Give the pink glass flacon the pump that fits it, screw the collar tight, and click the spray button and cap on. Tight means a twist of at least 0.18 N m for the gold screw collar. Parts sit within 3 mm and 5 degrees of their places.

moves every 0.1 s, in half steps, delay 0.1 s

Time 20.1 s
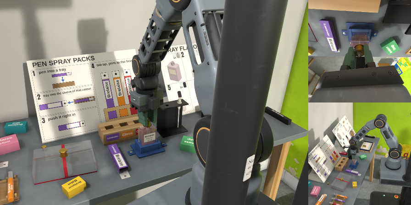C526 R495619453502600498579500561024e519509400

hold
hold
hold
R500500500499492502500
R500500500499452502500
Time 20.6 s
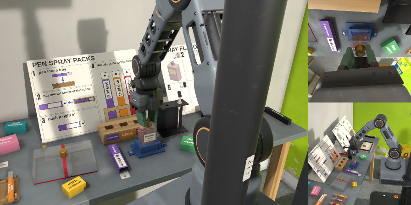C526 R495619453502600498579500561033e519509401

R500502500499410502500
R500502500499388502500
R500502500499384502500
R500500500499382502500
R500500500499384502500
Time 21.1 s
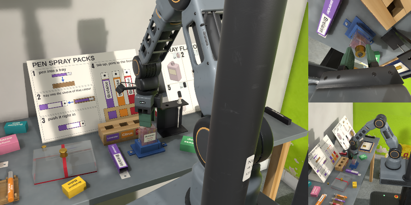C526 R495620453501600498516501599033e519509401

R500500500499384502500
R500502500499384502500
R500502500499384502500
R500502500500384500500
R500500500500384500500
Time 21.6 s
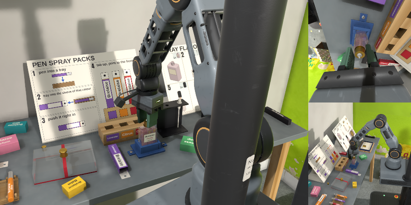C526 R495620452501600499421502562033e520509401

R500500500499382502500
R500502500499382502500
R502502501500384500500
R500502500500384500500
R500500500500384500500
